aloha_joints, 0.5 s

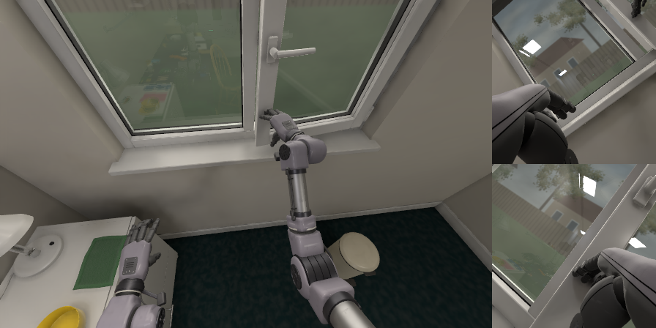R joints 43 -7 83 17 -49 -18, 772 -152 469, 64 22 -73, 70 23 68, 96, tips 15 -12 123, 26 105 124, 5 107 125, -16 106 122, -40 102 103. L joints -21 0 129 0 -26 0, 458 270 302, 71 0 -71, -71 0 -71, 96, tips 15 12 123, 26 -105 124, 5 -106 125, -16 -106 122, -40 -102 103. Torso joints 548. Base. Head -6 50. Camera 236 -8 917, 64 -7 -77, -11 -99 0
[-0.369, -0.005, 2.258, -0.003, -0.458, -0.001, 1.00, 0.015, 0.012, 0.123, 0.026, -0.105, 0.124, 0.005, -0.106, 0.125, -0.016, -0.106, 0.122, -0.040, -0.102, 0.103, 0.758, -0.118, 1.443, 0.290, -0.859, -0.319, 1.00, 0.015, -0.012, 0.123, 0.026, 0.105, 0.124, 0.005, 0.107, 0.125, -0.016, 0.106, 0.122, -0.040, 0.102, 0.103, 0.548, 0.000, 0.000, 0.000, -0.105, 0.873]

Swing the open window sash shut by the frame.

[-0.369, -0.004, 2.259, -0.001, -0.459, -0.001, 1.00, 0.015, 0.012, 0.123, 0.026, -0.105, 0.124, 0.005, -0.106, 0.125, -0.016, -0.106, 0.122, -0.040, -0.102, 0.103, 0.936, -0.134, 1.084, 0.238, -0.660, -0.294, 1.00, 0.015, -0.012, 0.123, 0.026, 0.105, 0.125, 0.005, 0.106, 0.125, -0.016, 0.106, 0.122, -0.040, 0.102, 0.103, 0.548, 0.000, 0.000, 0.000, -0.104, 0.873]
